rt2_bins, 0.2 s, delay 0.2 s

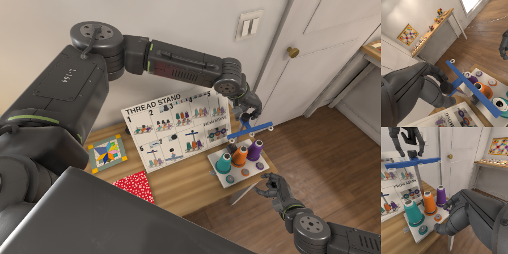R 365 -119 158, 18 63 -76, 96 -27 0, 24, tips 12 13 104, 12 64 105, 5 36 63, -8 34 55, -18 33 50. L 520 -4 268, -2 3 -100, -59 81 3, 41, tips 13 -13 105, 20 -66 106, 5 -66 105, -8 -34 55, -18 -33 50. Base. Head 23 56. Camera 119 27 739, 51 22 -83, 39 -92 0

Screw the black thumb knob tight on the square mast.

0 128 128 128 128 128 128 177 128 128 128 128 128 128 128 128 128 128 128 128 128 128 128 127 128 128 127 128 179 142 128 129 128 128 128 128 128 127 128 128 128 128 128 128 128 128 128 128 128 128
